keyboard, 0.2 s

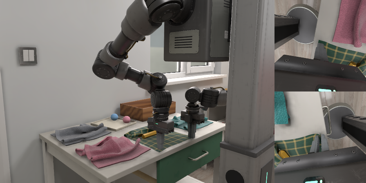R 273 397 1113, -1 100 1, 69 1 -73, 8. L 99 390 953, 0 100 0, -69 0 73, 0. Base. Camera 410, 0 15 99, 100 0 0

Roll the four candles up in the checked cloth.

R> a1 r2 x2
